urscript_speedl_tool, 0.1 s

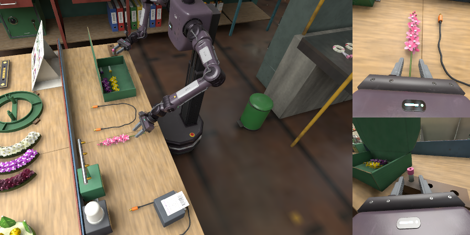R -373 1135 1596, -62 17 -76, -78 0 63, 40. L -130 1149 830, -62 74 -25, -36 0 93, 40. Base. Camera 1187, 7 76 64, 100 -9 0

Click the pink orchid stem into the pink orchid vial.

speedl(in_tool([-0.004, -0.008, 0.069, 0.00, 0.00, 0.00]), a=5) # right
rq_move(163) # right
speedl(in_tool([0.004, 0.002, 0.075, 0.00, 0.00, 0.00]), a=5) # left
rq_move(162) # left
set_base([0.000, 0.000, 0.00])
